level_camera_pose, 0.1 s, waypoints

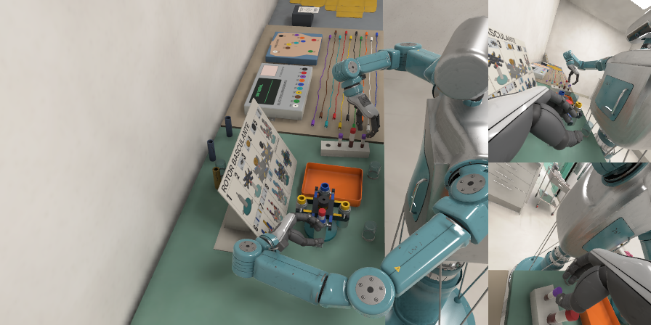R 370 911 1119, 2 100 -3, 54 -4 -84, 29, tips 15 25 124, 24 69 126, 7 69 125. L 144 871 654, 90 42 3, -1 9 -100, 26, tips 14 -27 124, 24 -67 126, 6 -68 126. Base. Camera 1020, -4 68 73, 100 6 0
R593728530502600497554496416029t500500500i500500500m500500500 L536718414590542503499509400026t500500500i500500500m500500500 B500500500

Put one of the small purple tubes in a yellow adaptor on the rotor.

R593732530502600497554496416018t501506500i499495500m500496499 L536718414590543502499508400026m501501499
